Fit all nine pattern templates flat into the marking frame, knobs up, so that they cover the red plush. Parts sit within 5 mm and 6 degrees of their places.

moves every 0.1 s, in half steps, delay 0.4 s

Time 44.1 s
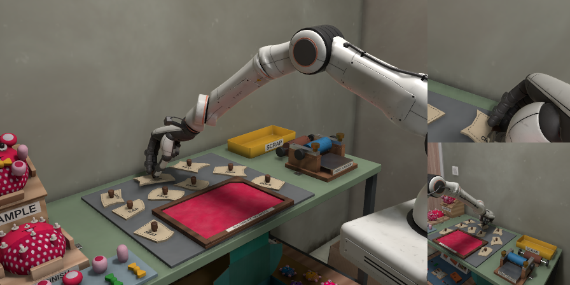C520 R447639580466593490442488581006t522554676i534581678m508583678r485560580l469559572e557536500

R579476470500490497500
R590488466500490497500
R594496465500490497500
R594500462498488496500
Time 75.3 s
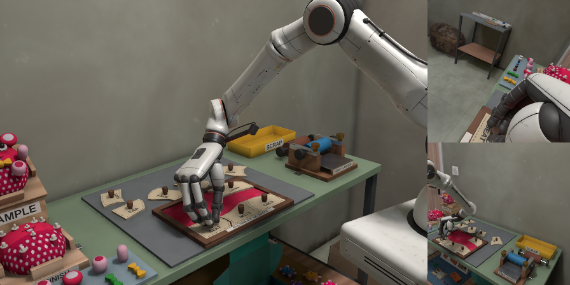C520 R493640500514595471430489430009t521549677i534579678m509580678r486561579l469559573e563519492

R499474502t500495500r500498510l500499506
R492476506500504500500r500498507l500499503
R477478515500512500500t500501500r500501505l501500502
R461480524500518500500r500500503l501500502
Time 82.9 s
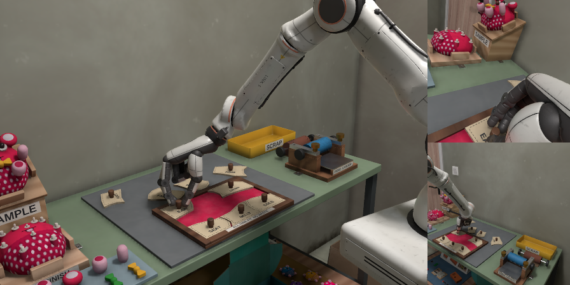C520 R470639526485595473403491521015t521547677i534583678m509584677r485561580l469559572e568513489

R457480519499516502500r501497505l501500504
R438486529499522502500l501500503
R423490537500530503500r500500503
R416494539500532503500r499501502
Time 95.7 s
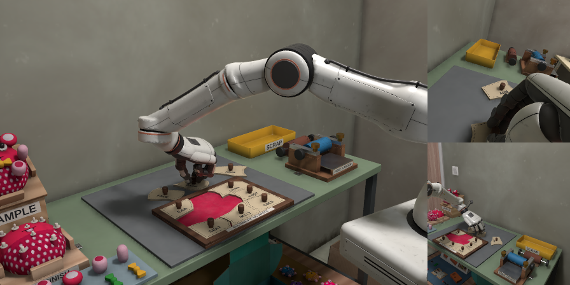C520 R478642569492594534585488552007t521550677i534578678m509579678r486557589l470556580e541543483

R512470476498476499500t502514496i498492497r499501496l500501497
R515480471498468499500
R517490467497466500500r500502498l500501498
R516494469497466500500
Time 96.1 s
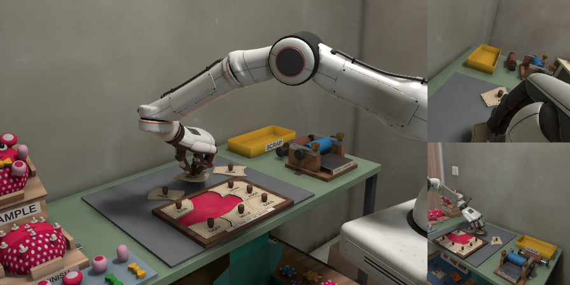C520 R479632568490594534581488557007t521550677i534578679m509579678r486558583l470557575e545532480

R515496471498466499500
R516496469498466499500r499502499
R516496469498466499500
R516498469498466499500
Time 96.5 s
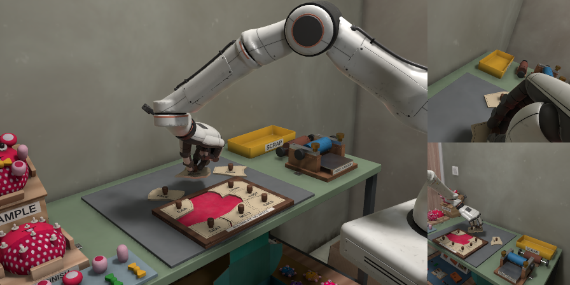C520 R481629561483594529565489575007t521550677i534578678m508579678r486559580l469559572e554517475

R515498471498466499500
R515498471498466499500
R515496471498468499500
R516496469497468500500
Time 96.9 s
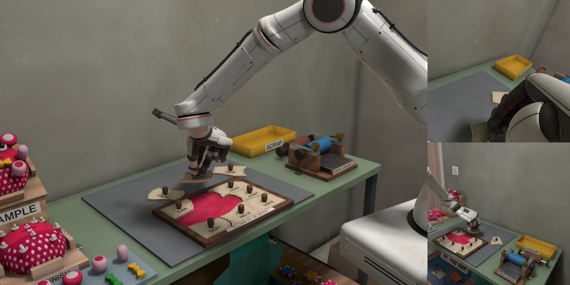C520 R483629556478594524546488588007t521550677i534578678m508579678r486561579l469559572e560510472

R515498471498466499500
R515502473498466499500
R512510476500474500500
R510520482500482500500
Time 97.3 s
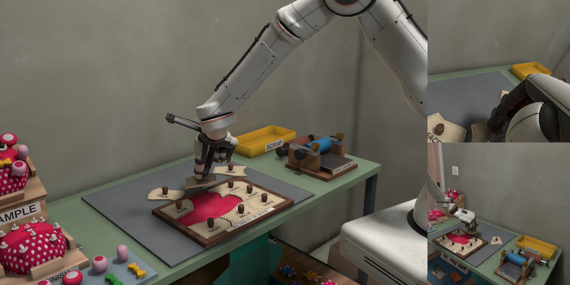C520 R486629549474595517521488597007t521550677i534578678m508579678r485561579l469559572e567503469

R506526490499488502500
R505528494499494502500
R505522497
R504512498500500500500
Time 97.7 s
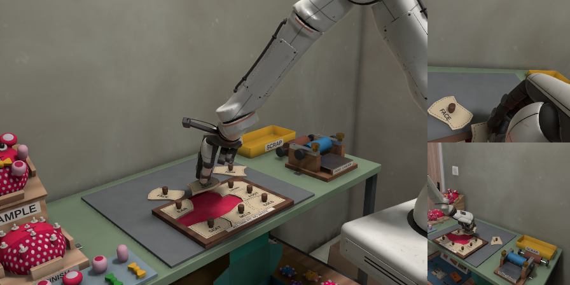C520 R488631542471595510496489599007t521550677i534578678m508579678r485561579l469559572e573498469

R503502500
hold
hold
R503500500496504505500
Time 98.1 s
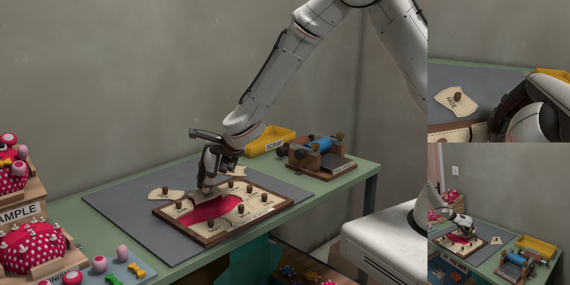C520 R489636541471595508491489599007t521550677i534578678m508579678r485561579l469559572e572500470

R504502498492508509500
R506502500
R503502500500502503500
R503506500
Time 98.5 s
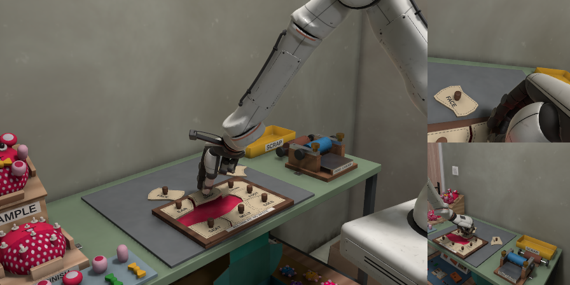C520 R489637541471595508492490599007t521550677i534578678m508579678r485561579l469559572e571500470

R503506500
R502504501
R502502501
R502502501t503515495
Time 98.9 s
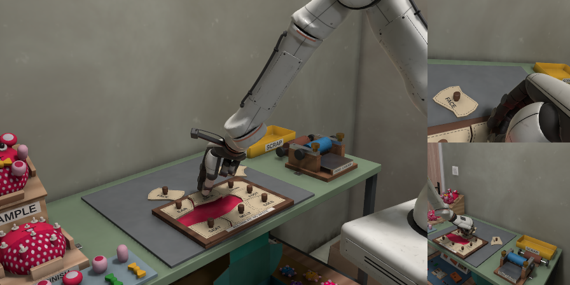C520 R489638540467594506495492600007t521550677i534578678m508579678r485561579l469559572e571501471

R500500503
hold
hold
R502500501t502511497i499494498m500496499
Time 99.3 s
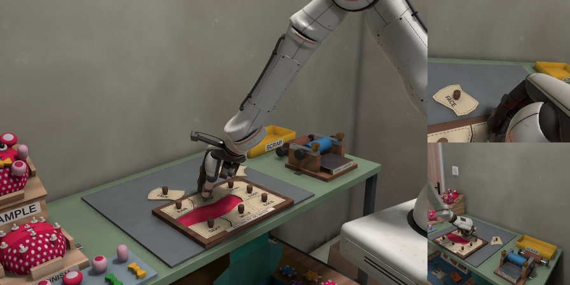C520 R488639541467594506496492600007t521551677i534578678m508579678r485561579l469559572e570502472

R502502501t501504499i500498499m500499499
R502500501t500499500i500501500m500501500
R500496500t500499500i500502500m500502500
Rt500499500i500503500m500502500
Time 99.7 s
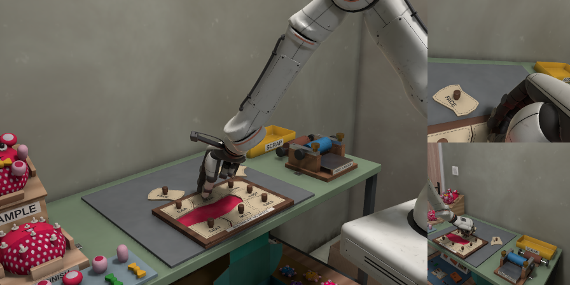C520 R488640541467594506495492600007t521550676i534578678m508579677r485561579l469559572e570502472

R503494500t500499500i500503500m500503500
R503486500t501495499i500507500m500507500r500499502l500499502
R503478500t501490499i500512500m500511500
R505474504500502500500t500493500r500497508l500499506
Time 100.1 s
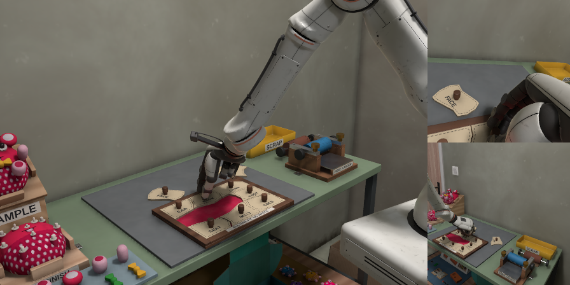C520 R488640541467594506495492600010t521548677i534579678m508580677r485561579l469559572e570502472

R508476509500504500500t500498500r500498506l502496506
R513480525500510500500l501498508
R520482544500518500500t500501500r500498505l501499506
R526486565502528501500
